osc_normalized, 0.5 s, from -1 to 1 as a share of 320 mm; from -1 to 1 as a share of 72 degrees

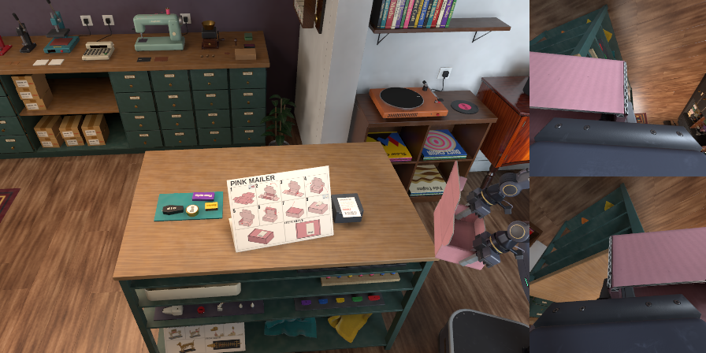R 437 -108 149, 50 0 -87, 0 100 0, 9. L 435 122 149, 50 1 -86, -1 100 0, 9. Base. Camera 866 1112 1249, 22 -72 -66, -95 -30 1

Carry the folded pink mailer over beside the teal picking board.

[-0.001, 0.003, 0.001, 0.000, 0.000, 0.000, 0.86, -0.001, 0.003, 0.000, 0.000, 0.000, 0.000, 0.85, 0.068, 0.430, -0.241]
